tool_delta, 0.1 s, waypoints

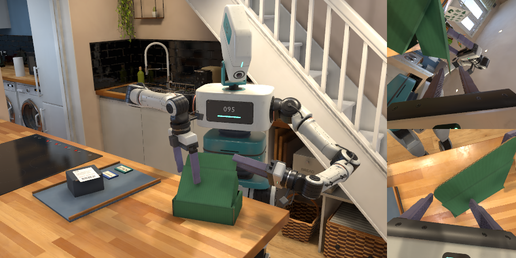R -31 548 1204, 11 99 6, 50 -1 -86, 107. L 142 492 1181, -87 -18 46, -23 -69 -69, 43. Base. Camera 1608, -1 30 95, 100 2 0

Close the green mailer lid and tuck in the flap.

R500499501500499499499 L500497523500500501457 B500500500
